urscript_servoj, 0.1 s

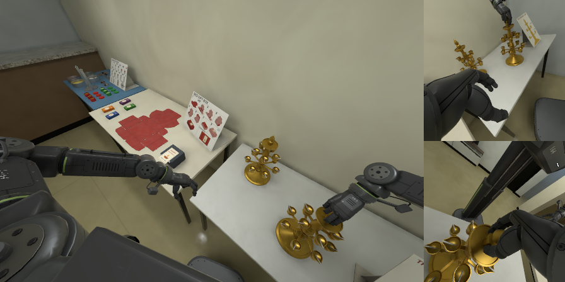R joints 89 62 -117 88 125 -80 -122, 404 -323 1044, -1 0 -100, -73 68 0, 23, tips 12 19 105, 20 54 106, 6 55 106, -8 33 56, -18 33 50. L joints 78 79 -118 126 95 -24 -14, 323 198 1024, -26 -22 -94, -64 77 0, 50, tips 13 -8 105, 20 -70 105, 5 -71 105, -8 -34 55, -18 -33 50. Torso joints 911. Base. Camera 130 26 1583, 66 22 -72, 32 -95 0
servoj([1.5555, 1.0782, -2.0380, 1.5381, 2.1879, -1.3942, -2.1366]) # right
rq_move(181) # right
set_thumb([0.012, 0.019, 0.105]) # right
set_index([0.020, 0.054, 0.106]) # right
set_middle([0.006, 0.055, 0.106]) # right
set_ring([-0.008, 0.033, 0.056]) # right
set_little([-0.018, 0.033, 0.050]) # right
servoj([1.3664, 1.3748, -2.0563, 2.1950, 1.6571, -0.4228, -0.2416]) # left
rq_move(97) # left
set_thumb([0.013, -0.008, 0.105]) # left
set_index([0.020, -0.070, 0.105]) # left
set_middle([0.005, -0.071, 0.105]) # left
set_ring([-0.008, -0.034, 0.055]) # left
set_little([-0.018, -0.033, 0.050]) # left
set_torso([0.911])
set_base([0.000, 0.000, 0.0000])

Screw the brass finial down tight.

servoj([1.5549, 1.0770, -2.0378, 1.5353, 2.1881, -1.3943, -2.1379]) # right
rq_move(234) # right
set_thumb([0.014, 0.033, 0.101]) # right
set_index([0.019, 0.050, 0.104]) # right
set_middle([0.005, 0.052, 0.104]) # right
set_ring([-0.008, 0.034, 0.053]) # right
set_little([-0.017, 0.033, 0.048]) # right
servoj([1.3663, 1.3742, -2.0561, 2.1943, 1.6580, -0.4229, -0.2422]) # left
set_little([-0.017, -0.033, 0.050]) # left
set_base([0.000, 0.000, -0.0001])
